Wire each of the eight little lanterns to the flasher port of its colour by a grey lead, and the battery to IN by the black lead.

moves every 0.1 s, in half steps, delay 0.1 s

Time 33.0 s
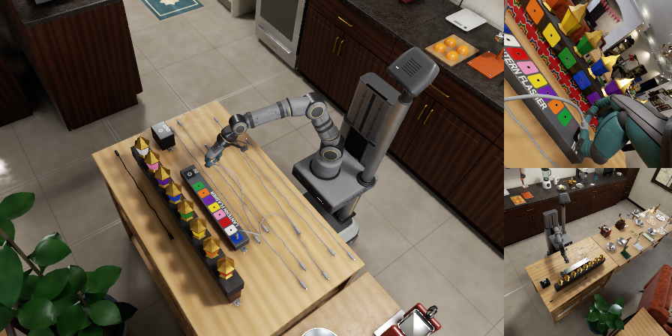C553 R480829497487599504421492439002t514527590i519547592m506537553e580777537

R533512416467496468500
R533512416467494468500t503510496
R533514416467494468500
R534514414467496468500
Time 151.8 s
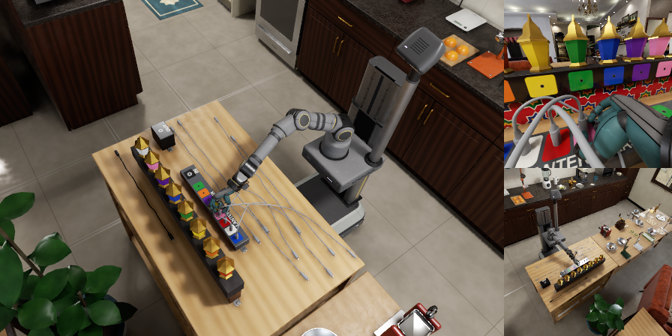C553 R489852453497565424400496501010t514524590i515555591m506536561e570806546

R500490500
R501478498
R502470496
R502470496
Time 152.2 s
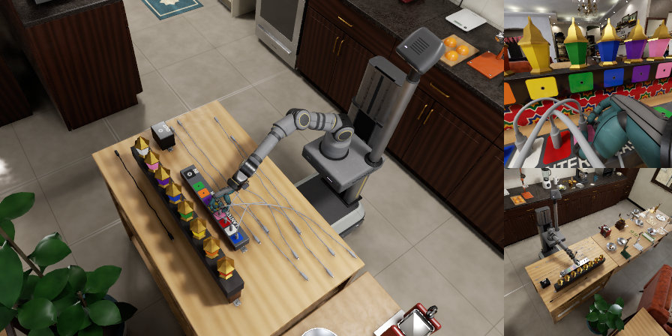C553 R489850453497565424400496501009t515524590i515555591m506536562e570805546

R503478499
hold
hold
hold
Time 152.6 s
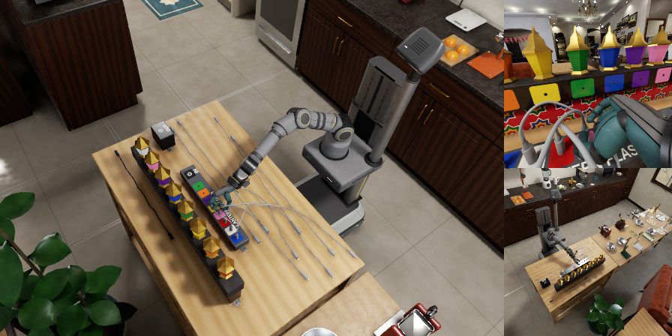C553 R490846453497565424400496501009t515524590i515555591m506536562e570804546

hold
R499496497
R498492495
hold
R499494497
hold
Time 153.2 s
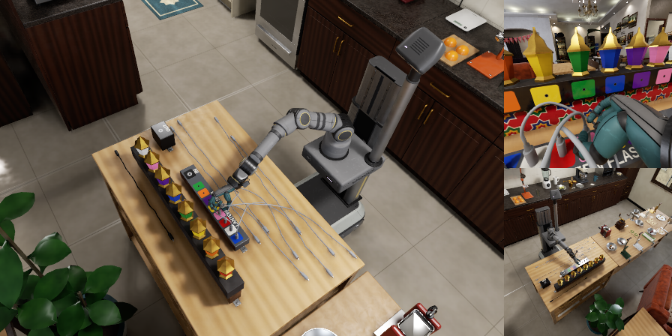C553 R490846452497566425400496501009t515524590i515555591m506536562e570805546

hold
Rt500505500i500496501
hold
Ri500495500
Ri501495500
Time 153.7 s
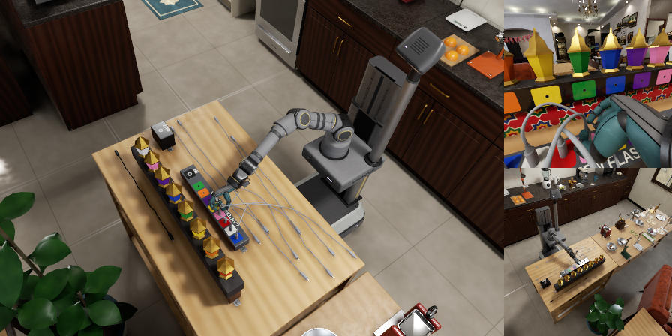C553 R490845452497565424400496501005t515527590i515552592m506536562e570805546

Ri501495500
Rt500501500i501495500
Rt500502500i500495500
Rt500504500i500495499
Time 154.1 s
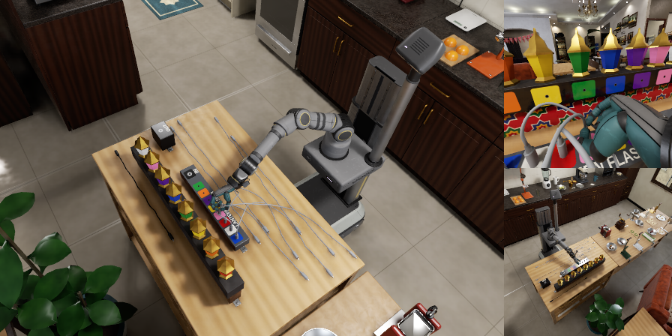C553 R490845452497565424400496501000t515529590i516547592m506536562e570805546

Rt500502499i500497498
Rt501508496i502492495m500500498
Rt502513492i503487491m500500497
Rt502515491i503486490
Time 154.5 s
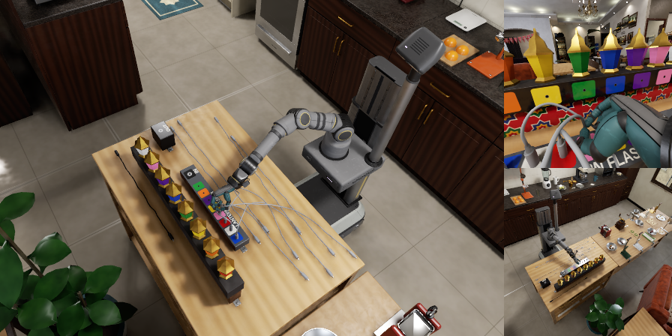C553 R490845452497565424400496501000t515529591i516545592m506536562e570805546

Rt501513493i501488492m500500497
R499500502t501509496i501491495m500500497
Rt502510495i502490494
Rt502512494i502489493m500500497
